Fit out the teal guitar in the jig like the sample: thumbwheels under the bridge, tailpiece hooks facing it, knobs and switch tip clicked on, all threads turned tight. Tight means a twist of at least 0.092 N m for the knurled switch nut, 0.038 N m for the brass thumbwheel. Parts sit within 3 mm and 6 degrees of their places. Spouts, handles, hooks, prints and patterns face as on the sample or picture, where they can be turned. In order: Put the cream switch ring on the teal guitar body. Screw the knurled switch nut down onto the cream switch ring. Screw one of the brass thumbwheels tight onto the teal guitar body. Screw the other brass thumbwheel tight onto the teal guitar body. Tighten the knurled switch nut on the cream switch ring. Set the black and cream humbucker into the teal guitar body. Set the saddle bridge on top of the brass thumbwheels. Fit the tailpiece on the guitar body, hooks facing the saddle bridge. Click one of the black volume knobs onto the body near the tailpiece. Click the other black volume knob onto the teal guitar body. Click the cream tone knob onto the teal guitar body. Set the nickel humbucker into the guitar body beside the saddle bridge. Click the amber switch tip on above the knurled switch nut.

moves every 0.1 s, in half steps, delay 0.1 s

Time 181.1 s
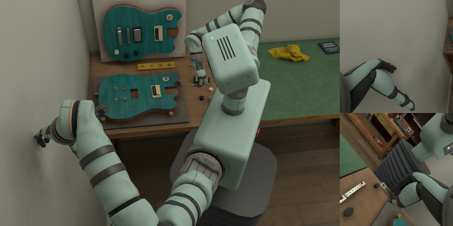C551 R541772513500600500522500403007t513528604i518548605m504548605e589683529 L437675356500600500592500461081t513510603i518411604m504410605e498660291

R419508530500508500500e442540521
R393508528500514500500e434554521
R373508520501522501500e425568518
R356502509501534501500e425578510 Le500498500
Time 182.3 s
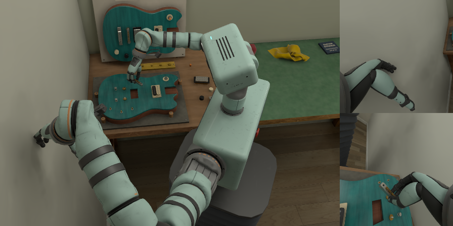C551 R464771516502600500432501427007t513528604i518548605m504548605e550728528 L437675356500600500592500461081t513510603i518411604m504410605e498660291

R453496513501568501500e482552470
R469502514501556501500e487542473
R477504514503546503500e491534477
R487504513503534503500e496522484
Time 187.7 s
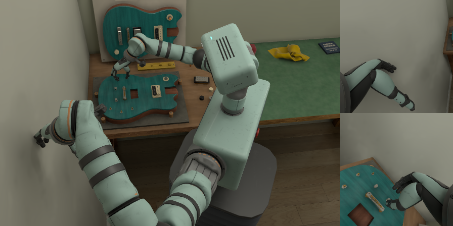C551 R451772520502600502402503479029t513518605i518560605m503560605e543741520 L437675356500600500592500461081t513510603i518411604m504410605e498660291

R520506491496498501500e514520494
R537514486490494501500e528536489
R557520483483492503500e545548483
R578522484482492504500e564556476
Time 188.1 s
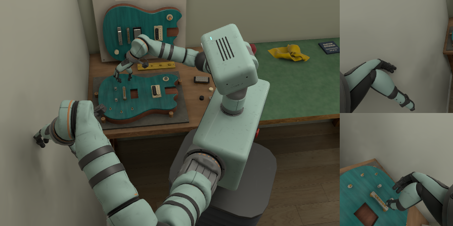C551 R455774519501600498403501477029t513518605i518560605m503560605e547745518 L437675356500600500592500461081t513510603i518411604m504410605e498660291

R600522490480494506500e583560467
R623522498480496509500e602562457
R644518508484498510500e617558448
R664512517490502510500e627546438
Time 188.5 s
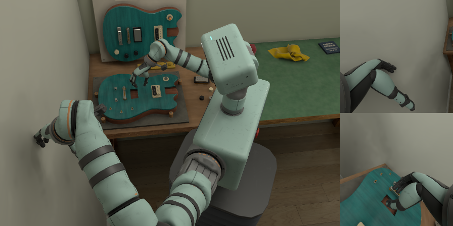C551 R476779516496599483404492473029t513518605i518560605m503560605e565758511 L437675356500600500592500461081t513510603i518411604m504410605e498660291

R680506518496504507500e636530429
R690498517503506503500e637512425
R692488511510508499500e633496421
R684478503516508493500e623480422
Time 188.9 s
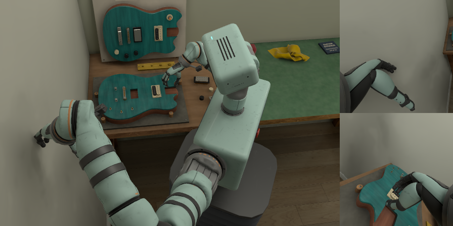C551 R514781519489598481404485477029t513518605i518560605m503560605e595766495 L437675356500600500592500461081t513510603i518411604m504410605e498660291

R665472496517506489500e606468428
R639470488517504486500e589464436
R610470486514502486500e569464448
R579474489511500489500e549470462
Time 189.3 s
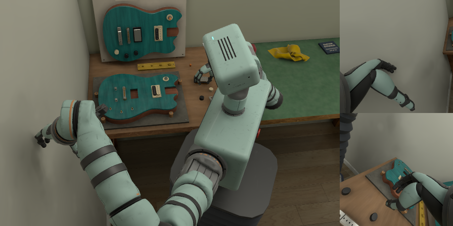C551 R551775519494600495402493481029t513518605i518560605m503560605e619760477 L438675355500600500592500461081t513510603i518411604m504410605e498660291

R545484491506500492500e530480479
R517494497
hold
R499498501
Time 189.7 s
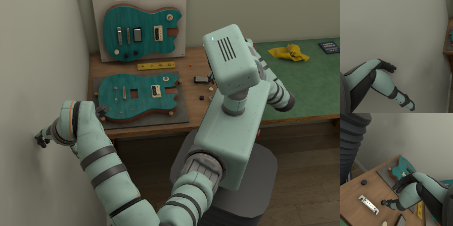C551 R563772517500600500402500481029t513518605i518560605m503560605e626756472 L438675355500600500592500461081t513510603i518411604m504410605e498660291

hold
hold
hold
hold
R496498501
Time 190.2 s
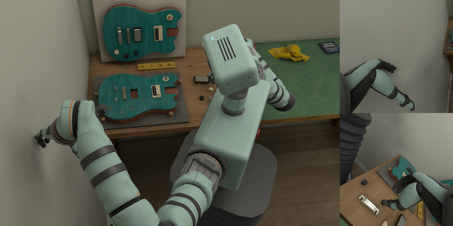C551 R563772517500600500402500481029t513518605i518560605m503560605e626756472 L438675355500600500592500461081t513510603i518411604m504410605e498660291

hold
R499498501
hold
hold
R500520500
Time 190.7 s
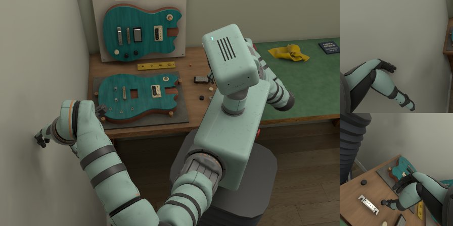C551 R562772517500600500402500481029t513518605i518560605m503560605e626756472 L438675356500600500592500461081t513510603i518411604m504410605e498660291

R500546500
R500564500501500499500
R499574499
R499580499
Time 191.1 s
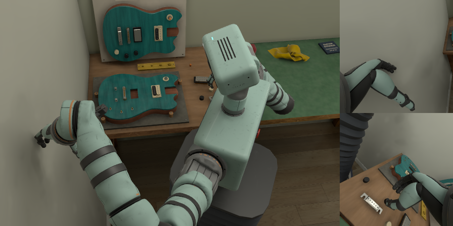C551 R563781517500600500402500481029t513518605i518560605m503560605e625758468 L438675355500600500592500461081t513510603i518411604m504410605e498660291

R500578500
R500566500e480520477
R499552499
R497528500
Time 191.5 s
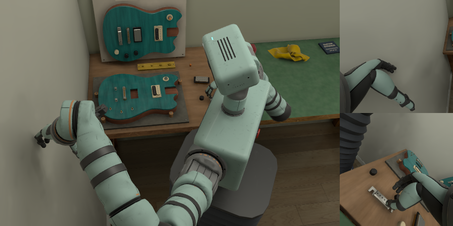C551 R563798517500600500402500481029t513518605i518560605m503560605e621762462 L438675355500600500592500461081t513510603i518411604m504410605e498660291

hold
hold
hold
hold
R500510500
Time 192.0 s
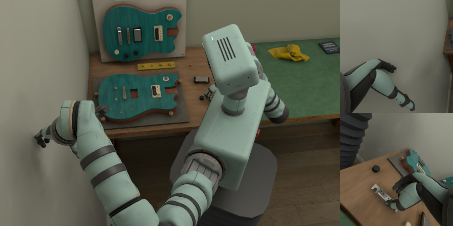C551 R562802517500600500402500481029t513518605i518560605m503560605e620763461 L438675355500600500592500461081t513510603i518411604m504410605e498660291

R500524500499500501500
R499524501
R499522501
R500520500
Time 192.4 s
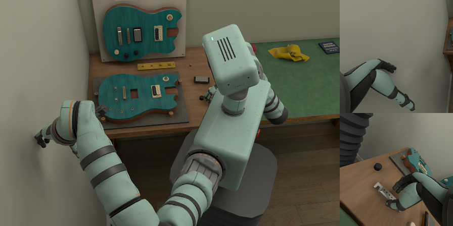C551 R562806517500600500402500481029t513518605i518560605m503560605e618764461 L438675355500600500592500461081t513510603i518411604m504410605e498660291

R500516500
R499508501
hold
hold
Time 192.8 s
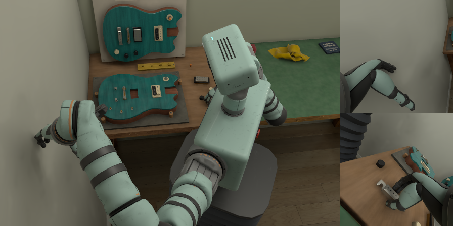C551 R562810517500600500402500481029t513518605i518560605m503560605e617765460 L438675355500600500592500461081t513510603i518411604m504410605e498660291

hold
Rt500506500i500496500m501495500
R500496500
Rt500506500i500496500
R500498500t500505500i500496500m500495500
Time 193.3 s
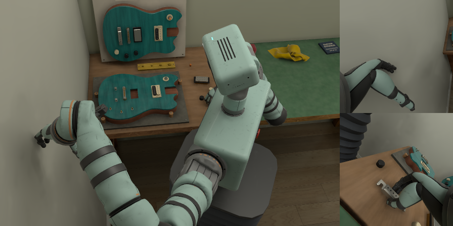C551 R562810517500600500402500481021t513523605i518557605m504556605e617765460 L438675355500600500592500461081t513510603i518411604m504410605e498660291

Rt500505500i500496500m500495500
R499500501t500505500i500496500
Rt500500499m500501500
Rt500508498i500496499m500498499
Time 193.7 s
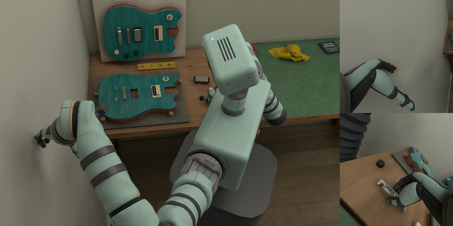C551 R562810517500600500402500481015t513526605i518554605m504553606e617765460 L438675355500600500592500461081t513510603i518411604m504410605e498660291

Rt501515495i500492497m500496498
Rt502521493i500489496m500493498
R500494500t502519493
R500474500t502519493i499489496m500493497
